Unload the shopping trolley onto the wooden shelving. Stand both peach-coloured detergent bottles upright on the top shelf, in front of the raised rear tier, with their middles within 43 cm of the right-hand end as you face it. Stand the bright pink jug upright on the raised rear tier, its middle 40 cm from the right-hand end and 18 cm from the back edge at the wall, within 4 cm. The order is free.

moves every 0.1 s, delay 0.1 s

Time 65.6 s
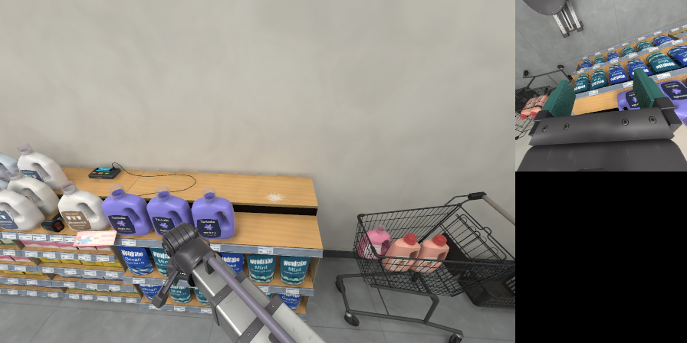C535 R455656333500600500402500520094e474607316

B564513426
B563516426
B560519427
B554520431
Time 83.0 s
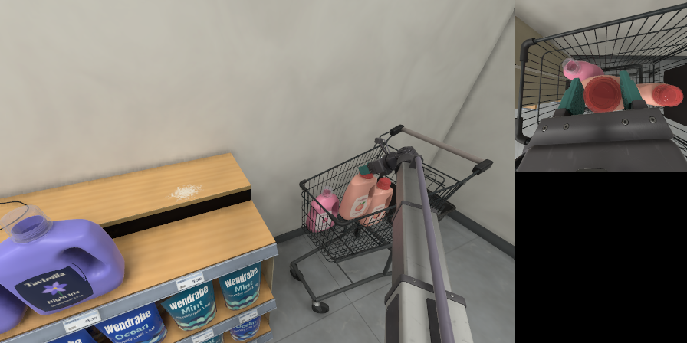C535 R623641458459569560583500556055e631607406

R500468498e501476499
R501468498e501476500
R501467498e501476499
R500467497e501476498
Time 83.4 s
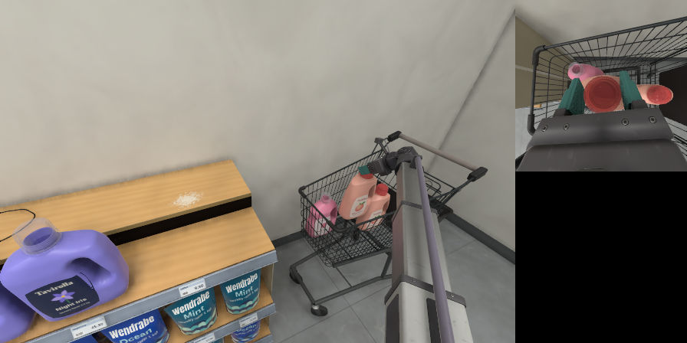C535 R623641458459569560583500556055e631607406

R500467497e501476498
R500467497e501476498
R500467498e501476499
R500467498e501476499
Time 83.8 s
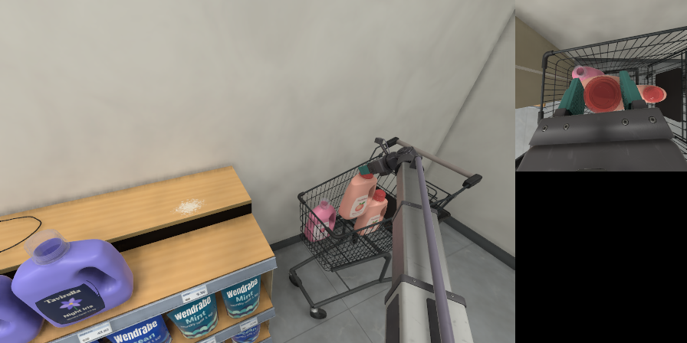C535 R623641458459569560583500556055e631607406

R500467498e501476499
R500468497e501476499
R501467497e501476498
R501467497e501476498
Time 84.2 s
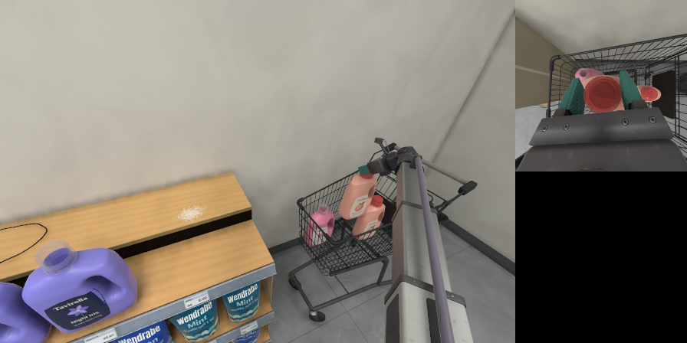C535 R623641458459569560583500556055e631607406

R500467497e501476498
R500468497e501476499
R500468497e501476499
R500467498e501476499
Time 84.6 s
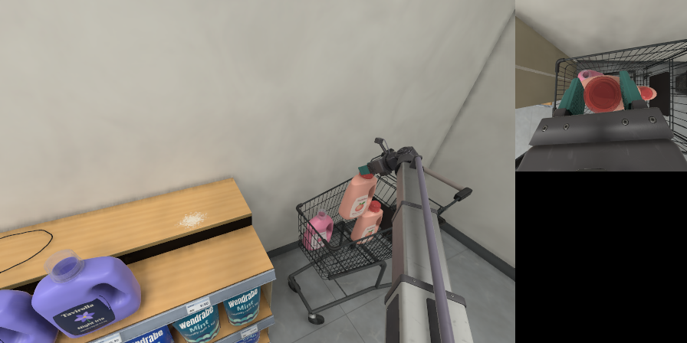C535 R623641458459569560583500556055e631607406

R500467498e501476499
R500468498e501476499
R500471497e501476500
R500475497e500477500
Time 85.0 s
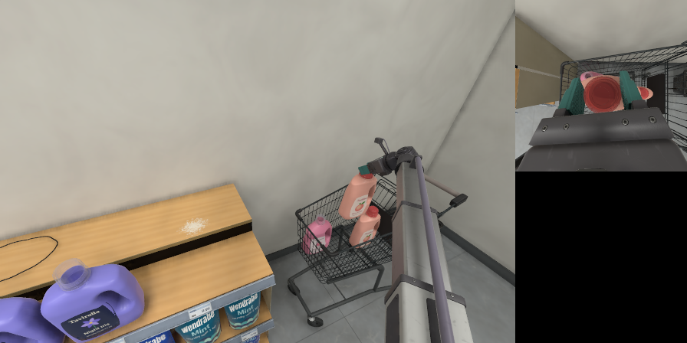C535 R623641458460569560583500556055e631607406

R500480497e499483503
R500486497e499491502
Re502498498
hold
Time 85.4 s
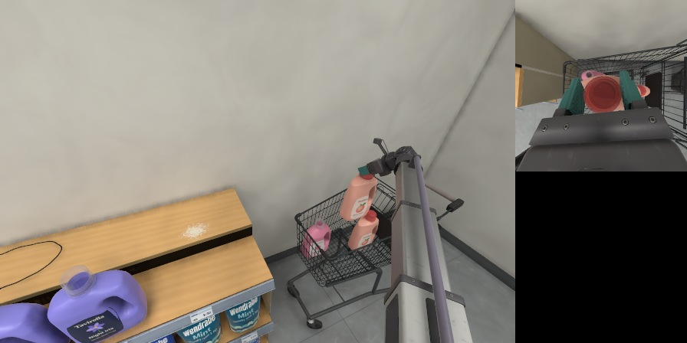C535 R623642458461571559583500556055e630607407

R501498497
hold
hold
hold
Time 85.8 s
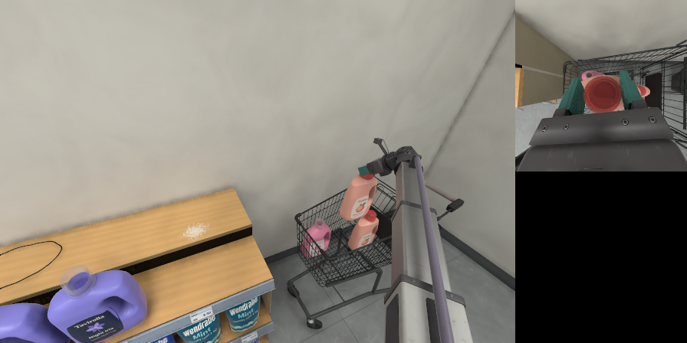C535 R623642458460571559583500556055e631607407

R495497495
R489497492e489503496
R481497489500499500500
R475498486e479504490
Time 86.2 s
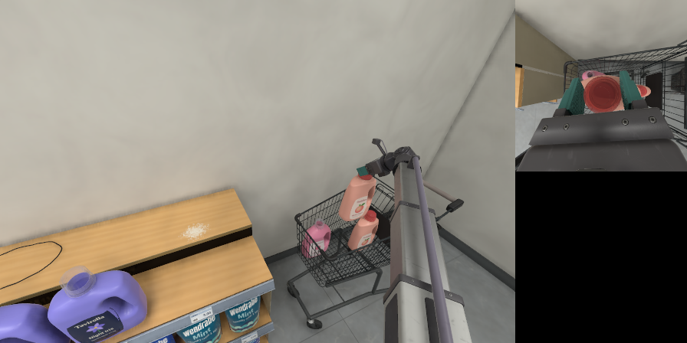C535 R619642456461571559583500556055e627607405

R466498482e470504485
R458498477500498500500e462504480
R451498474e457504478
R447498473499498501500e455504477
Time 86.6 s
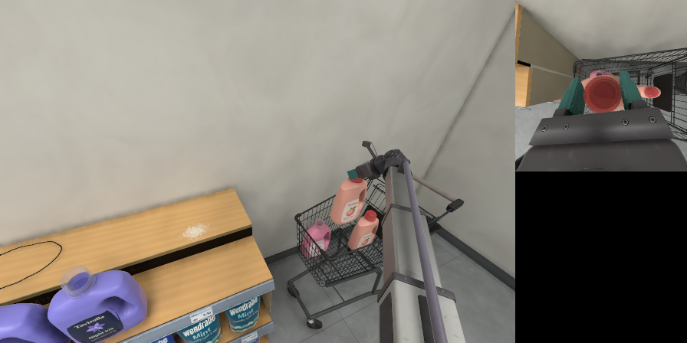C535 R603642449460571558582500557055e613607397

R446498473499498501500e453504476
R446498472500498500500e453503475
R446498472500498500500e453504474
R447498472500498500500e454504475
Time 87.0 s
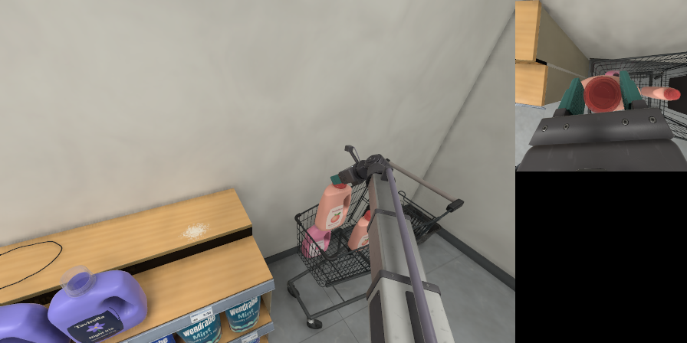C535 R582642439458571557581500559055e594607387

R447498472500497500500e454504475
R447498473e455504475
R447498473500498500500
R446498473500498500500e454504475
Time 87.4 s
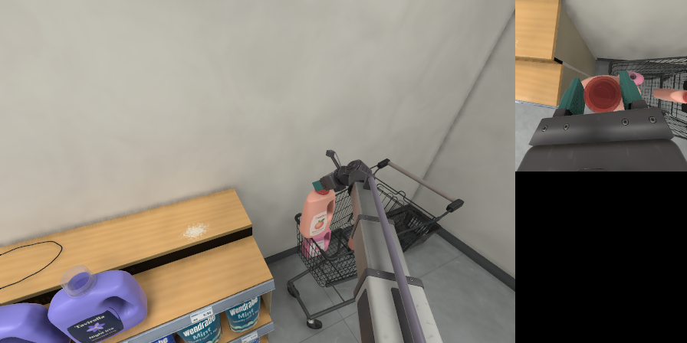C535 R560642429457571556579500561055e576607377

R446498472500497500500e455504475
R447499472e456505476
R447499473500498500500e456504476
R447498473500498501500e456504476
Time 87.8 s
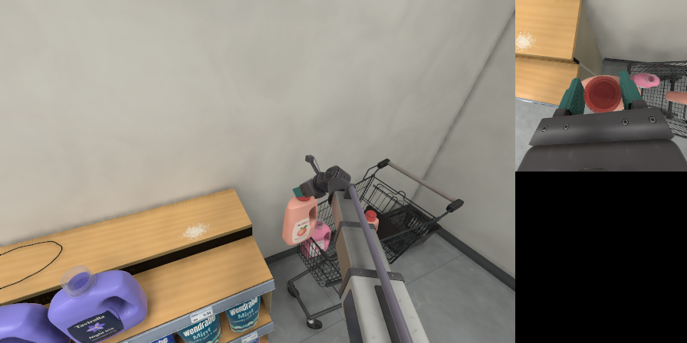C535 R539642419456571555578500563055e558607367

R447498473500498501500e457504477
R447498472500498500500e456504476
R447499472500497500500e457504477
R446499472e457504478
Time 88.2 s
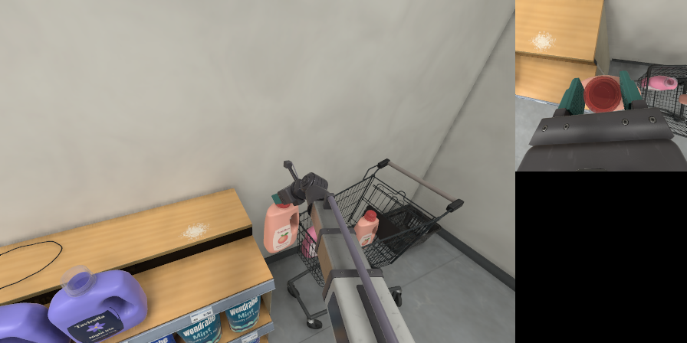C535 R517642409454571554576500565055e541607357

R447498473500498501500e458504479
R448498473500498500500e458503479
R447498473500497500500e458503480
R447499473e458504480
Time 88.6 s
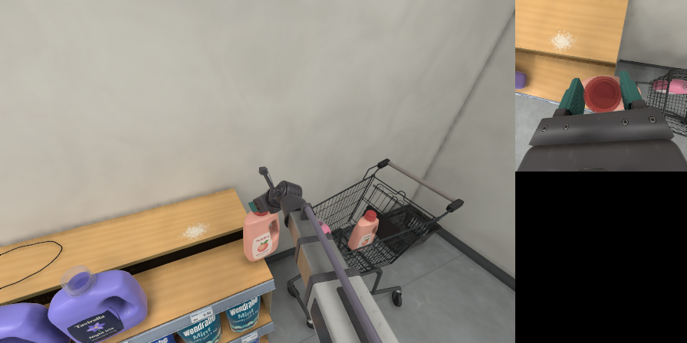C535 R495642399453571552574500567055e524607348

R447499474500498501500e458504481
R448498473500498500500e459504481
R447498473500497500500e458503481
R448498473e458503482
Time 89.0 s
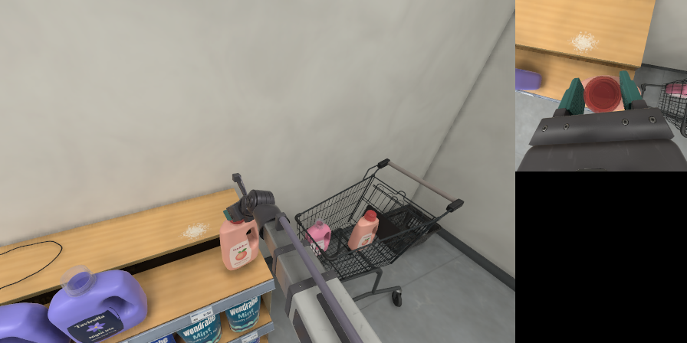C535 R474642389451571551573500569055e507607340

R448499474500498500500e458504483
R450499475500498500500e459504483
R454498476500498500500e463504485
R460498479500498501500e467504487
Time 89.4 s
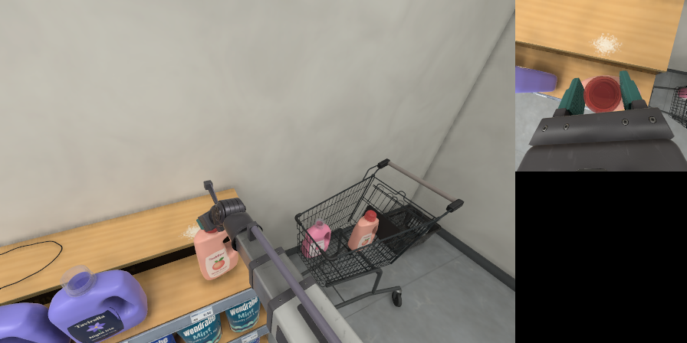C535 R453642379450571550571500570055e491607333

R470498483e474504491
R478499488500499500500e480504494
R484499491500499499500e485503496
R489499493e488504497
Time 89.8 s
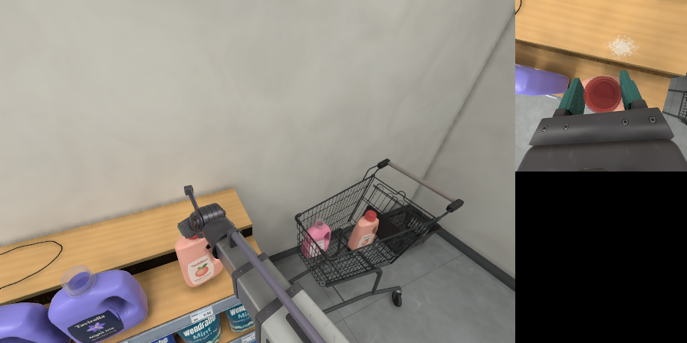C535 R442642374449571549570500571055e482607330

R495499495e494504498
Re498504499
R502498498
Re499503500
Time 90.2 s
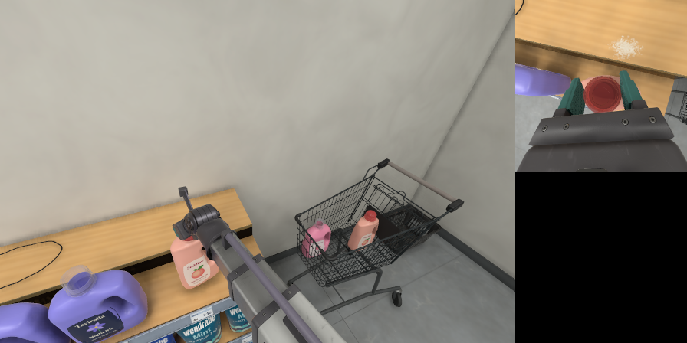C535 R440642373449571549570500572055e481607329

Re500504500
Re500505500
Re500505500
Re500505500
R502500498e503506498
R502505498e503511498
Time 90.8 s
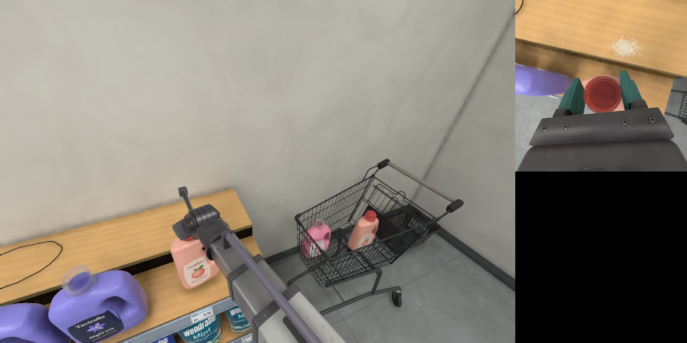C535 R440642373449571549570500572055e481607329

R502512498e502515498
R501517498e501519499
R501518498e501521498
R502513498e503519498
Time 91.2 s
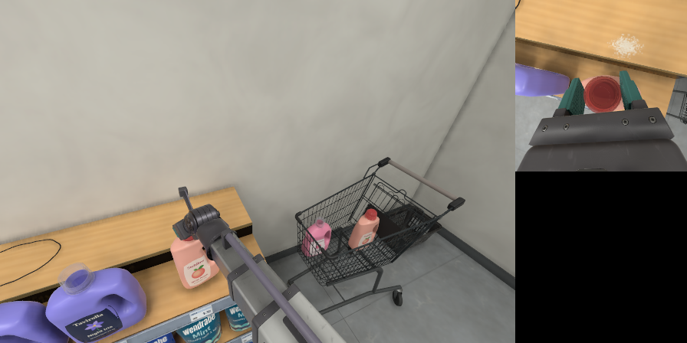C535 R440642373449571549570500572055e481608329

Re500511500
Re500505500
Re499504502
Re499504502
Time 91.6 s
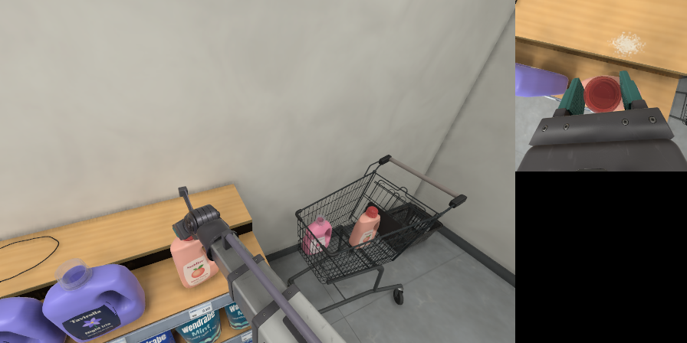C535 R440641373449570550570500572055e481607329

Re499504502
Re499504502
Re499504502
Re499504501
R502499500500500500500e500504501
R500503501501500501539e501504500
R500502501
hold
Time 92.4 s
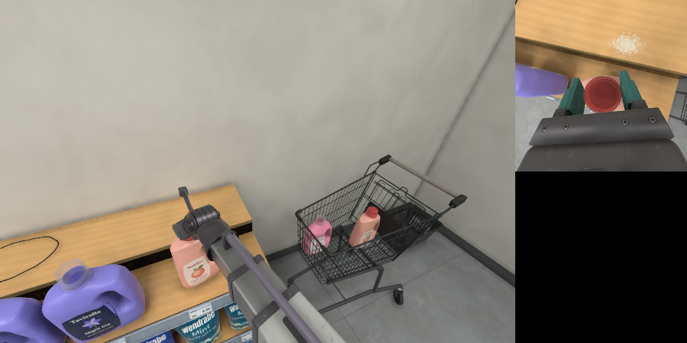C535 R440641374448569550570500572056e481607330

hold
hold
hold
hold
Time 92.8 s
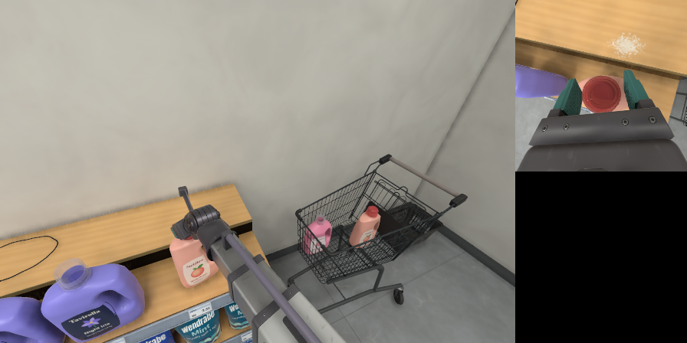C535 R440641373448569550570500572076e481607329

hold
hold
hold
hold
hold
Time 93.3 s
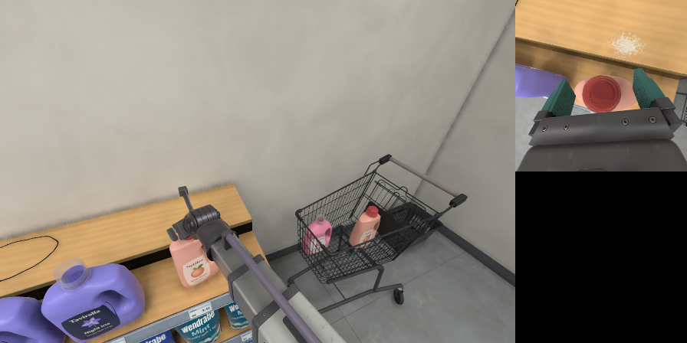C535 R440641373448569550570500572094e481607329

R504500497
R510499492501500501500
R521497485502500502500
R530495481503500502500
R538496484503501502500
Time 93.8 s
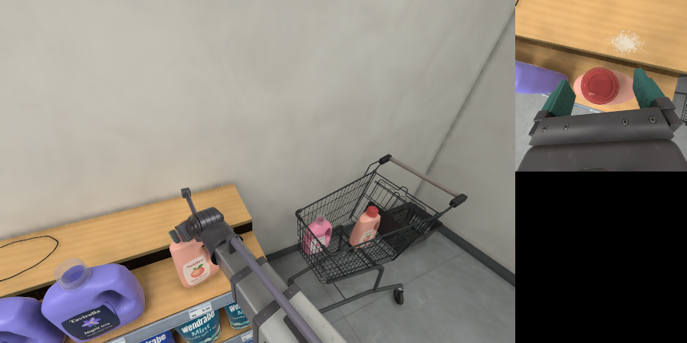C535 R446640369447568551570500572094e488607323

R541496492503502501500
R537498503
R532499513502502500500
R528500526501504500500
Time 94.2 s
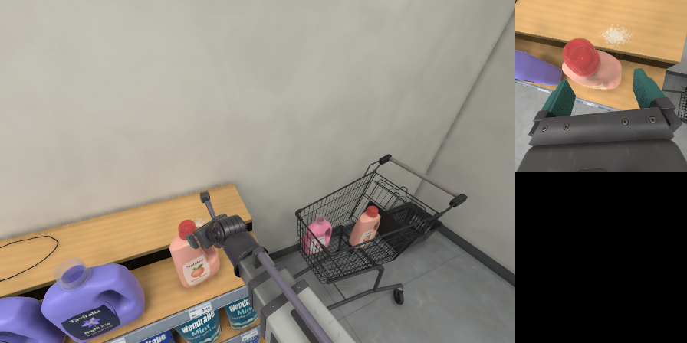C535 R461639368447565554571499571094e501607321

R528500537501507499500
R531500546501508500500
R533500550501509500500
R535499551501510500500
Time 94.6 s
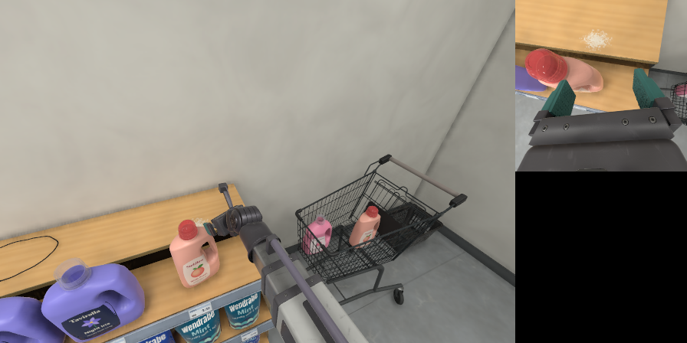C535 R472638382452565559577498564094e507607333

R536499551501510500500
R539499550501510500500
R541499549501510500500
R541499547501510500500
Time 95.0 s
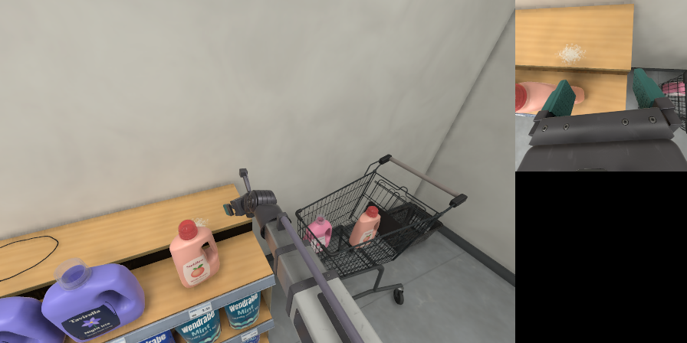C535 R487638402460564565584498554094e515607348

R543498546501510500500
R544499544501510500500
R546499542501510500500
R547498541501510500500
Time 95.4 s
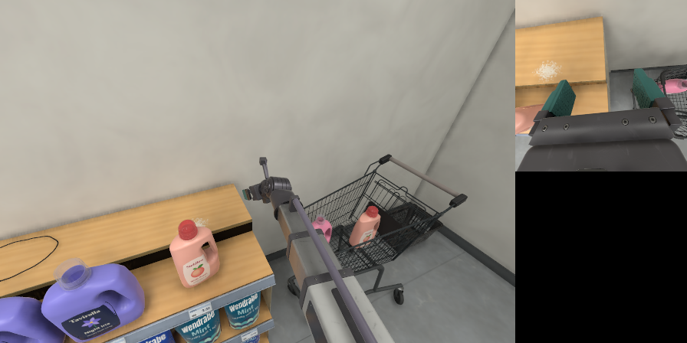C535 R504638420468563571590498543094e526607363

R549498540502509500500
R549499538501509500500
R550499536501509500500
R552499535501509500500
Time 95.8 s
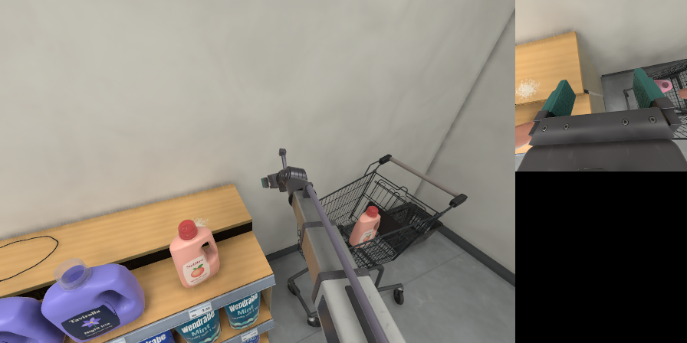C535 R523637436477562575595498531094e538607376

R552499532501509500500
R554498531501509500500
R555498530501509501500
R555499527501509501500
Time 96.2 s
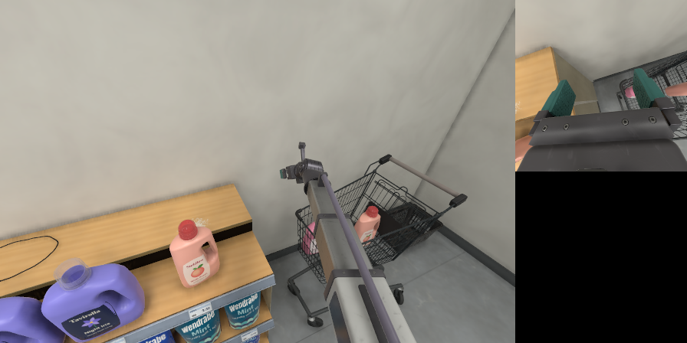C535 R544637449485561578598498520094e553607387

R556499526501509500500
R557499524501509499500
R557499522501508500500
R559498520502508500500
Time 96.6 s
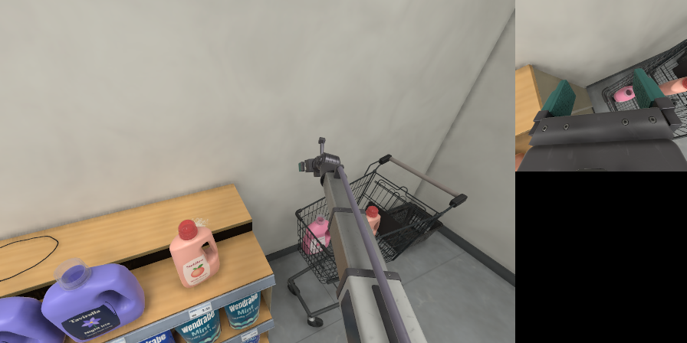C535 R566636459494560580600498508094e568607396

R559498519502508500500
R559499517501508500500
R559499516501508500500
R559499514501508500500
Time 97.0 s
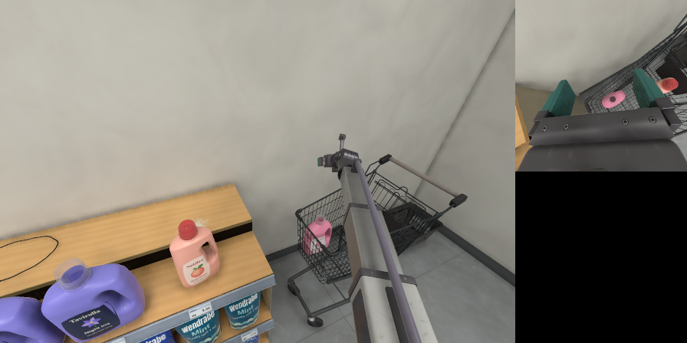C535 R590636466502559581600499498094e586607404

R560499512501508500500
R561499510501508500500
R561499508501508500500
R562499507501508500500
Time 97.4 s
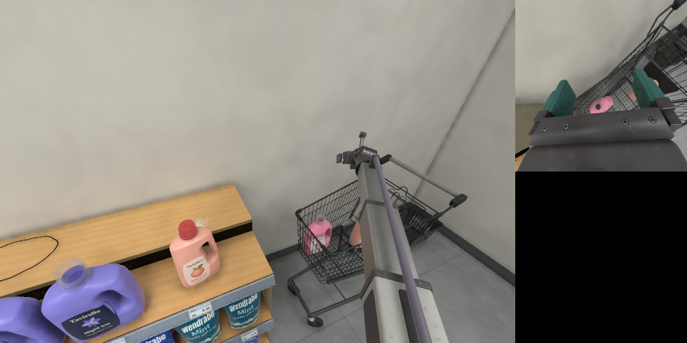C535 R614635471511558581599500487094e603607409

R562499506501508500500
R560499504501508499500
R557498502501507499500
R550498501501506500500
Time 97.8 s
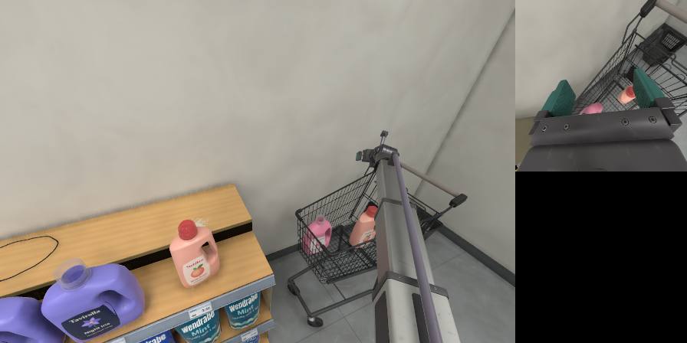C535 R638635474519557580597499477094e621607412

R541499500501505500500
R534499499501504500500
R530499499501504500500
R529500499501504500500
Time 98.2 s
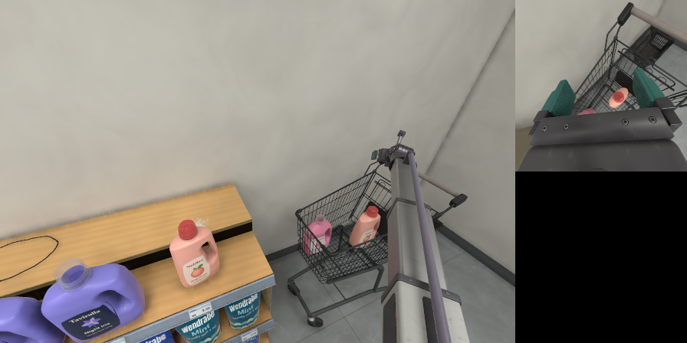C535 R654634474524556579596500471094e633607413

R526500499
R517500499500502499500
hold
hold
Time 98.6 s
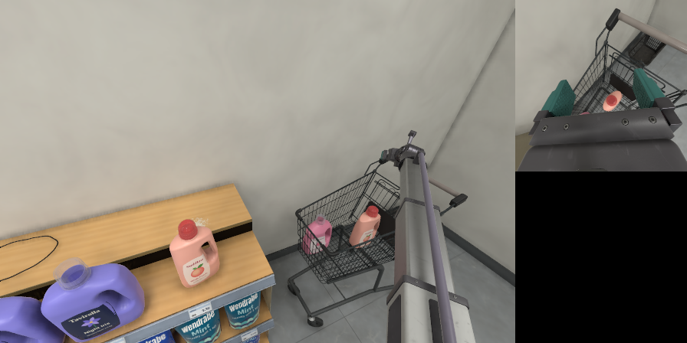C535 R663634473527556578595500467094e638607413

hold
hold
R500501500
R500503500
R500508500e501508500
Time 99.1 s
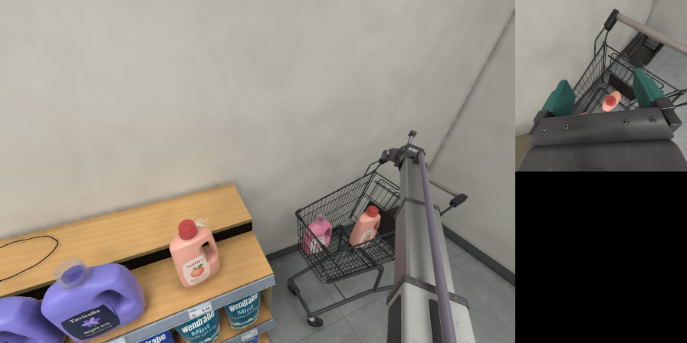C535 R663634473527556578594500467094e638607413

R500513500e500513500
R500518500e500518500
R500522500e501521500
R500526500e501524501
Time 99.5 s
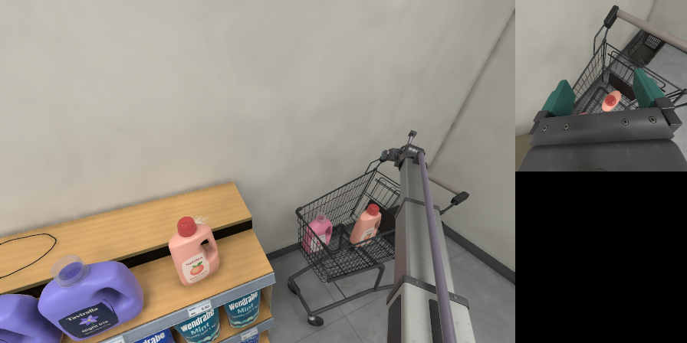C535 R663634473527556578594500467094e638608413

R500530500e501524502
R500530500e501524502
R500530500501500500500e501524502
R500529500e501524501
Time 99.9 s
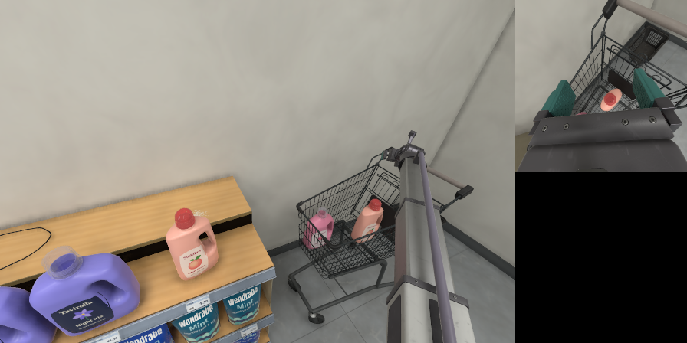C535 R663635473527557577594500467094e638608414

R500528500e501524501
R500528500e500524500
R500528500e500524500
R500527500e500524500
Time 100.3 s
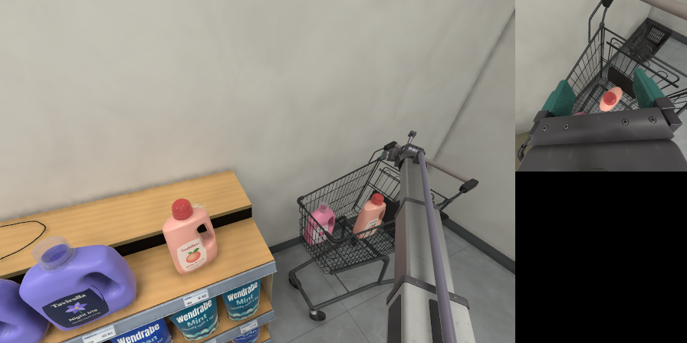C535 R663635473527557577594500467094e638608414

R500527500e500524500
R500528500e500524500
R500528500e500524501
R500528500e500524500
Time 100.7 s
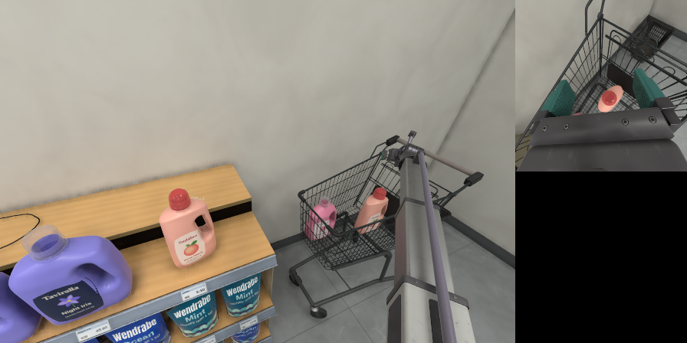C535 R663635473527557577594500467094e638608414

R500528500e500524500
R500529500e500524501
R500529500e500524501
R500527500e500524500
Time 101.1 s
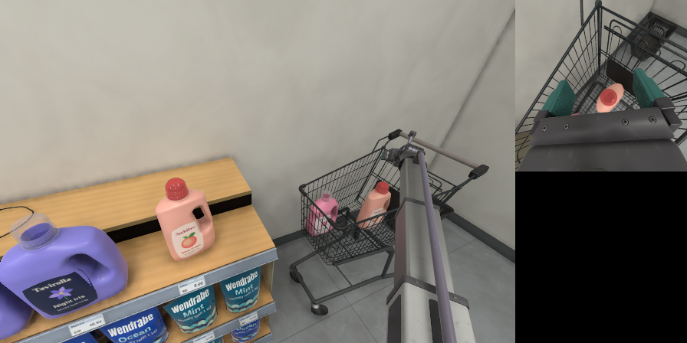C535 R663635473527558577594500467094e638608414

R500528500e500524500
R500528500e500524500
R500528500e500524500
R500527500e500524500
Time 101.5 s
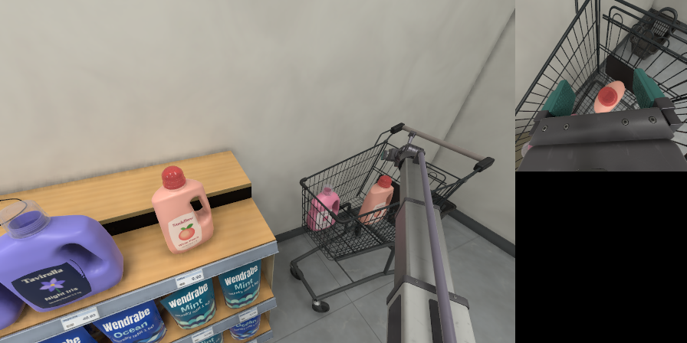C535 R663635473527557577594500467094e638608414

R500528500e500524500
R500528500e500524500
R500526500e500524500
R500522500e500524498
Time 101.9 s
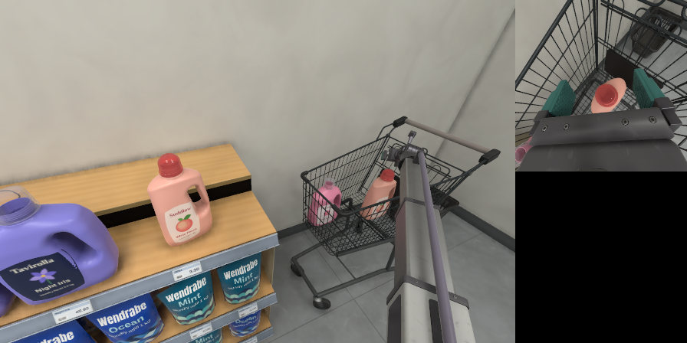C535 R663635473527557577594500467094e638608413

R500518500e500520499
R500512500e500513499
R500506500e500506500
hold
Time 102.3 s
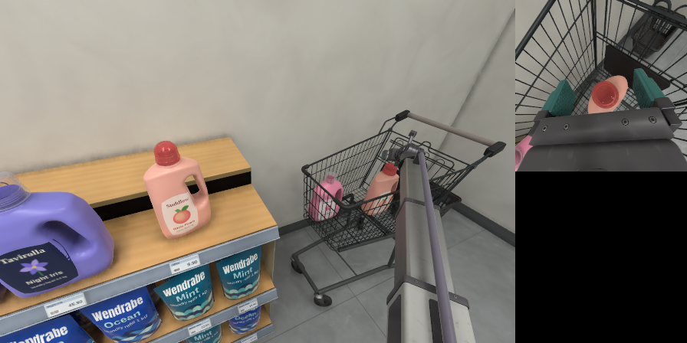C535 R663634473527556578594500467094e638607413

hold
hold
R500502500
R500509500e500509500
R500518500e500517500
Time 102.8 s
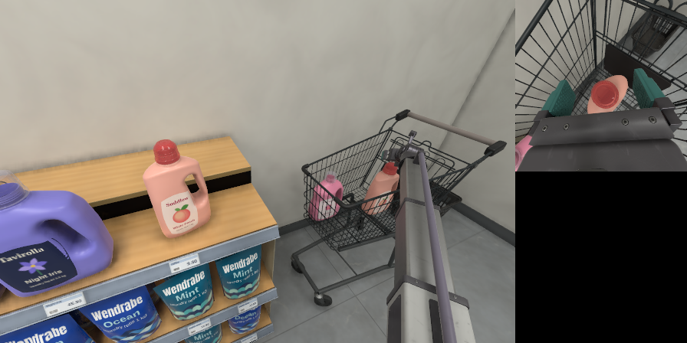C535 R663634473527556578594500467094e638607413

R500525500e500523501
R500527500e500525501
R500524500e500524500
R500517500e500517500
